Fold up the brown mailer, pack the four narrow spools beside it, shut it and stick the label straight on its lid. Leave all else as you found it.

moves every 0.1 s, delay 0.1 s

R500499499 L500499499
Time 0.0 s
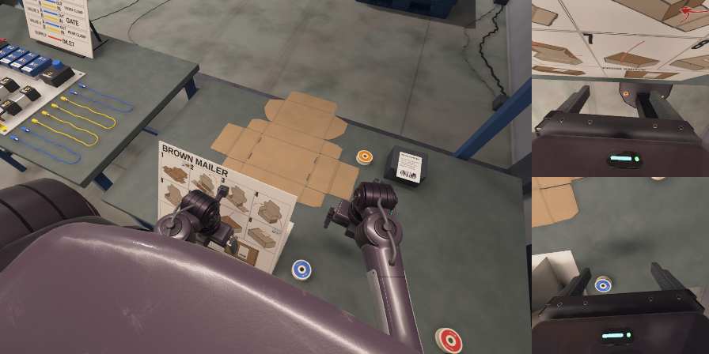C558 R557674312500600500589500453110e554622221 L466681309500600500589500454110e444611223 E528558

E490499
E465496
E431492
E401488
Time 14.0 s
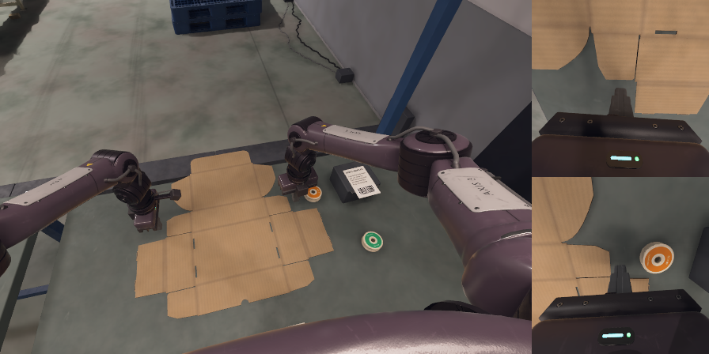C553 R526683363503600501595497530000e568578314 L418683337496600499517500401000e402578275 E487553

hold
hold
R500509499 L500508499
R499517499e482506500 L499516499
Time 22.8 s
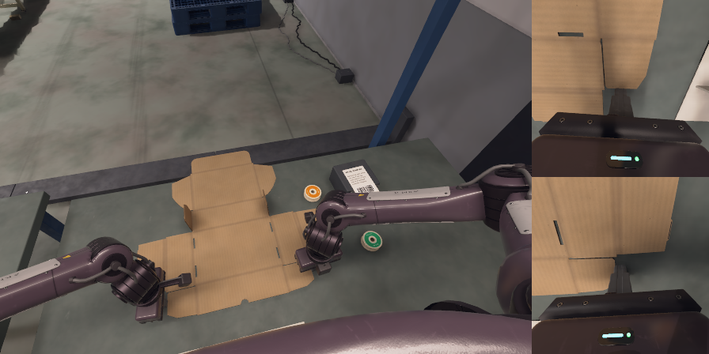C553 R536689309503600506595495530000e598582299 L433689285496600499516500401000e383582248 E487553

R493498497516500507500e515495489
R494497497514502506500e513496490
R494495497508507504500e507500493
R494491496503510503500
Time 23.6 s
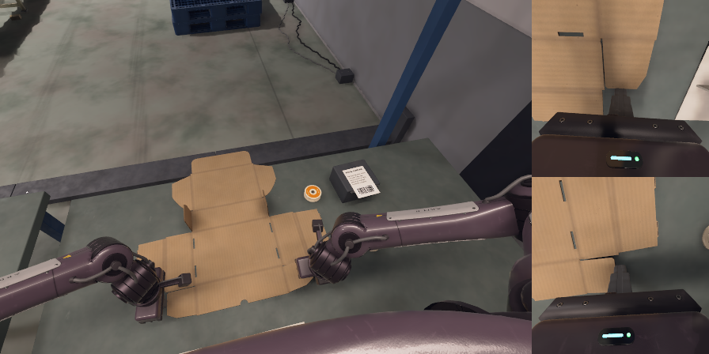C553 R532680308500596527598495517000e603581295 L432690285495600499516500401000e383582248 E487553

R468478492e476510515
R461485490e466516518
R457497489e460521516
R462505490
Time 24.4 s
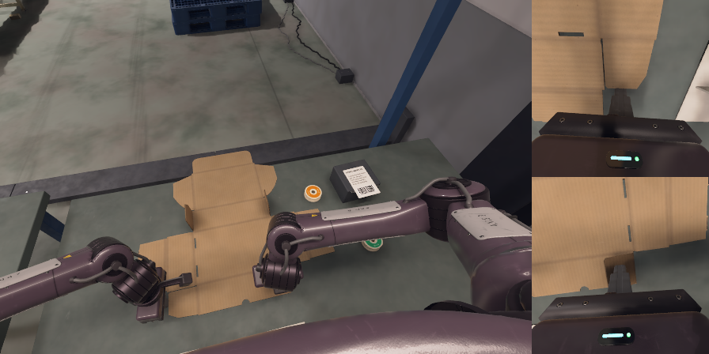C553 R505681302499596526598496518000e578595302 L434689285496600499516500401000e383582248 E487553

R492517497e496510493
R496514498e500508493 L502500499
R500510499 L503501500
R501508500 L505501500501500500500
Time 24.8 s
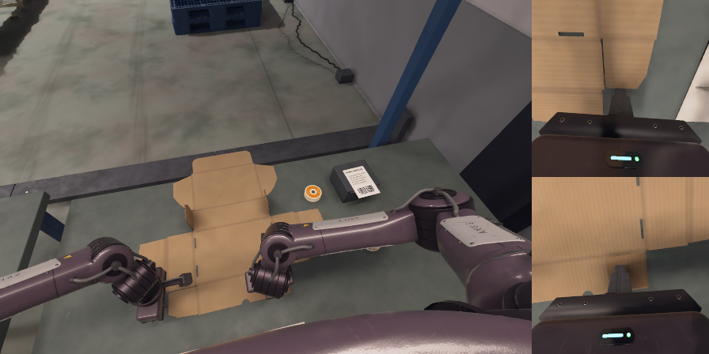C553 R503687302499596527598496518000e576598300 L433690285496600499516500401000e383582248 E487553

L505501501508500501500
R501508500 L506500501514501501500
L506499501517500501500
L506497500515498501500
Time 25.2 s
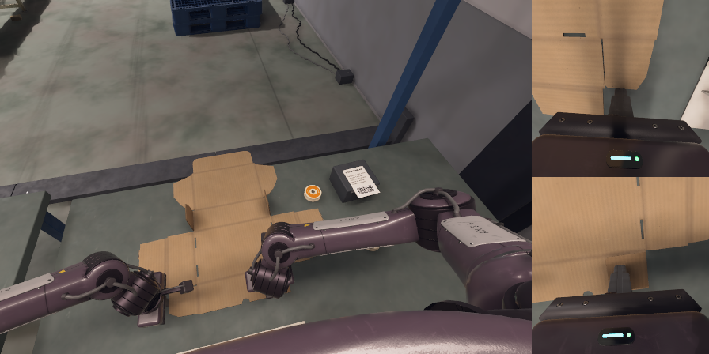C553 R503687302499596527598496518000e577598301 L434689286493598517516518403000e380581242 E487553

L506495500509493501500
L506492500503490500500
L509485501500493499500
L513478502500498498500
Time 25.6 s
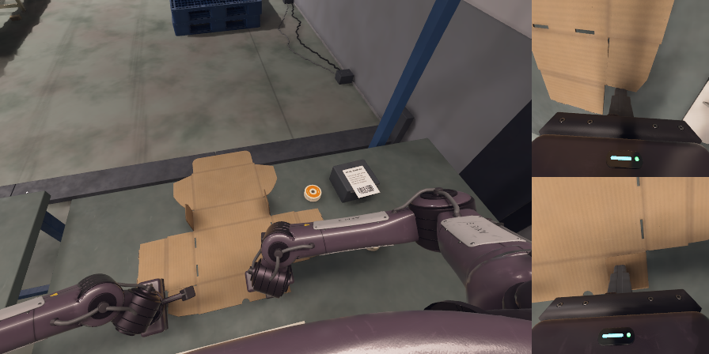C553 R503686302499596527598496518000e577598301 L434686286487596523526526407000e380581240 E487553

L520475504
L526474506e506503515
L535477508e513510524
L538484509e520516529
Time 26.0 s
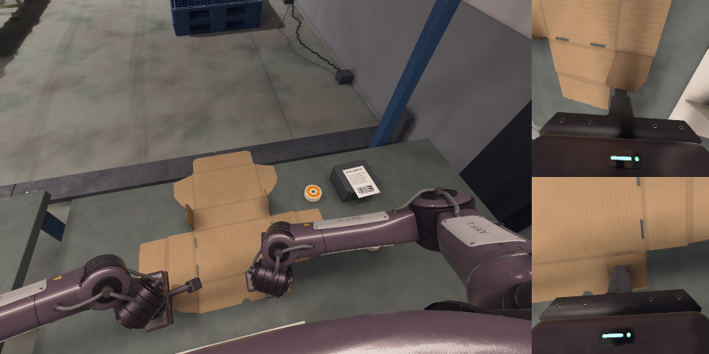C553 R503686302499596527598496518000e577598301 L443675288489596524526526407000e382582246 E487553

L540494510
L538503510
L534513508
L528521506
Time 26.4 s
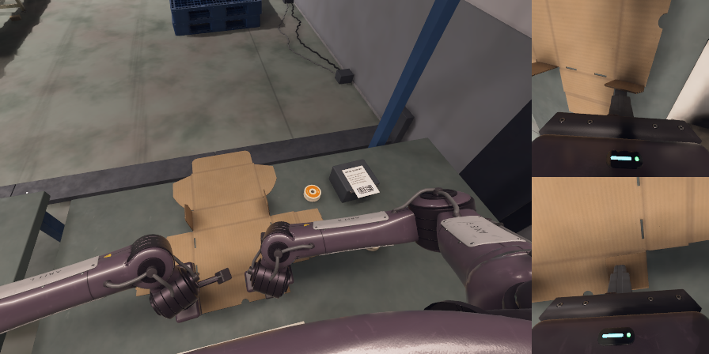C553 R502686302498596526598497518000e576598301 L459676291489597524526526407000e394592257 E487553

L518524503
L508523501
L502519500
L500514500
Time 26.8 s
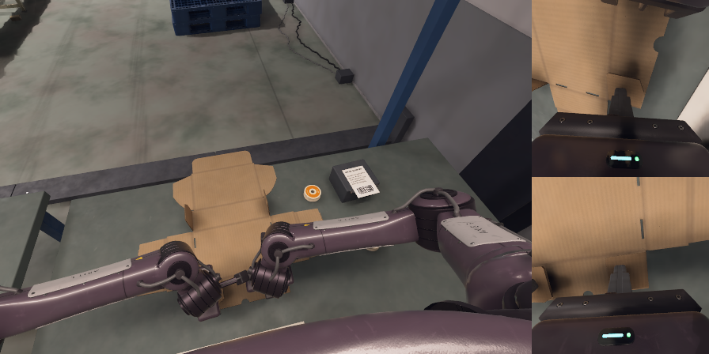C553 R502686302498596526598497518000e576598301 L464686292489597524526526407000e399596259 E487553

L499507500
R501506500 L499502500
R504496500 L495493499
R509485501 L491483498
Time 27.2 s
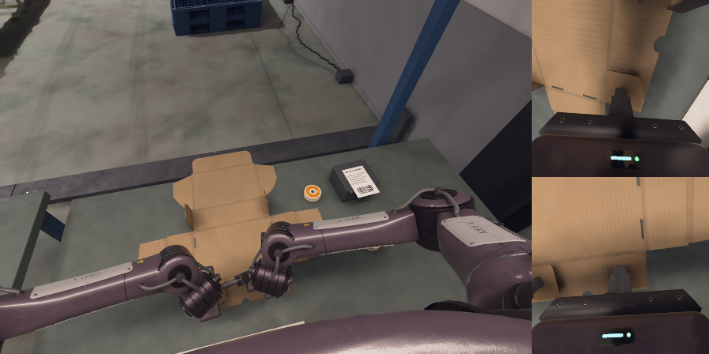C553 R503686301499597526598497518000e577598300 L463686292490597524526526407000e398595258 E487553

R519479504 L486479496
R528481505 L482482493e484486493
R531487505 L478488492e481483491
R530492506499500500500 L474492493499499500500
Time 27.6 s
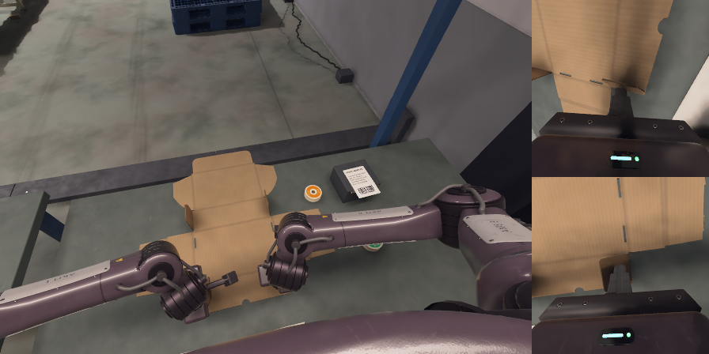C553 R514678304499596527598497518000e588592299 L455678290490597524526526407000e391590254 E487553

R534497508493500499500 L466497492494499498500
R535500512489500498500e523478498 L463500491489500496540
R517500523493499499500 L477501494490501496540
R496498535500498500500 L496502497494501496540
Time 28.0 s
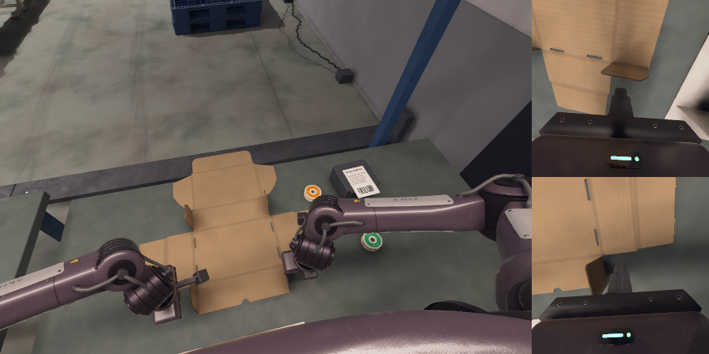C553 R526678310500599516598497519000e597584298 L442678287494599512527513405000e383583247 E487553

R486498541504497501500 L504502498496502496540
R482498539504496501540 L505502498496502496540
R469499525503498501540 L505501497496501497540
R455501512501500501540e458511517 L505501497496502497540
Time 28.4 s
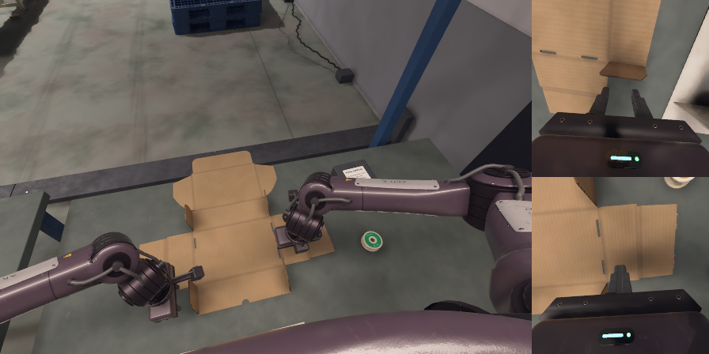C553 R516677326498598521597498523000e589586303 L444679286500600506525506403055e383583247 E487553

R449502505501500500540e451511517 L505502498497502496535
R452502504501500499540 L504502498497501496500
R471500501500500500540 L503501498498501498500
R491499500500500500540
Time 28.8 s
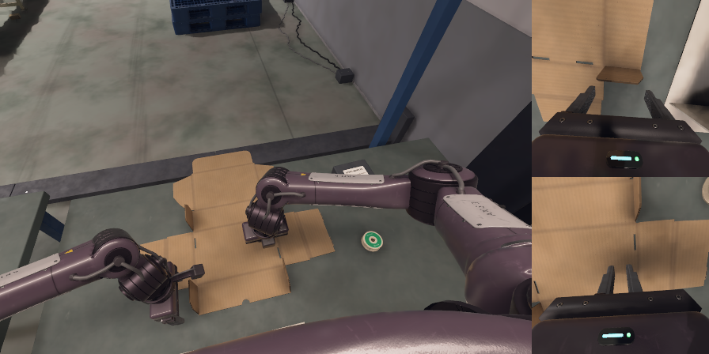C553 R498678328498598521597497523035e572590308 L447679285505600501523500403090e385583247 E487553

R502500499500500500540 L502499499500500500500
R502500499500500501540
R501499499500500501540
R500499499500500500532
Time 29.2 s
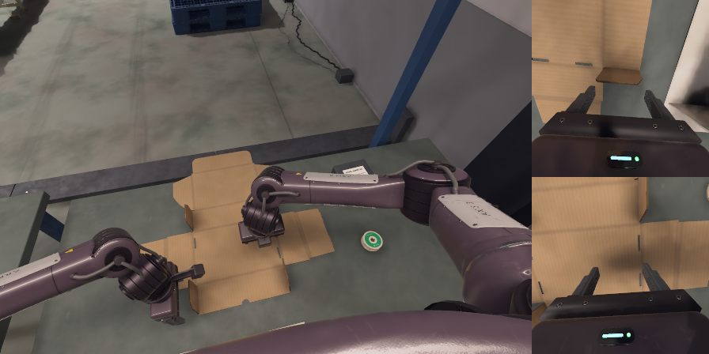C553 R497678328498598521597498523092e571590308 L446679285505600501523500403090e384583248 E487553

hold
hold
hold
hold
hold
